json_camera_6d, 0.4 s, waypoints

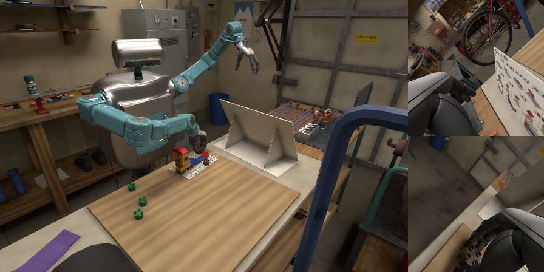R -24 68 1239, 1 90 44, 64 -34 68, 30, tips 14 23 125, 24 67 125, 7 68 126. L 220 -350 1253, 0 89 45, -73 -31 61, 96, tips 15 12 123, 21 -106 124, 4 -106 125. Base. Camera 657, 1 -89 -45
{"right": {"position": [-0.024, 0.068, 1.239], "rotation": [-0.764, -0.278, 0.582, 0.645, -0.343, 0.683], "gripper": 0.030, "thumb": [0.014, 0.023, 0.125], "index": [0.024, 0.067, 0.125], "middle": [0.007, 0.068, 0.126]}, "left": {"position": [0.220, -0.350, 1.253], "rotation": [-0.684, 0.324, -0.654, -0.729, -0.307, 0.611], "gripper": 0.096, "thumb": [0.015, 0.012, 0.123], "index": [0.021, -0.106, 0.124], "middle": [0.004, -0.106, 0.125]}, "base": [0.000, 0.000, 0.000]}

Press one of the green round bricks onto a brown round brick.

{"right": {"position": [-0.024, 0.067, 1.238], "rotation": [-0.764, -0.278, 0.582, 0.645, -0.343, 0.683], "gripper": 0.040, "thumb": [0.015, 0.020, 0.125], "index": [0.023, 0.074, 0.125], "middle": [0.007, 0.075, 0.125]}, "left": {"position": [0.220, -0.349, 1.253], "rotation": [-0.684, 0.324, -0.654, -0.730, -0.308, 0.611], "gripper": 0.096, "thumb": [0.015, 0.012, 0.123], "index": [0.021, -0.106, 0.124], "middle": [0.004, -0.106, 0.125]}, "base": [0.000, 0.000, 0.000]}
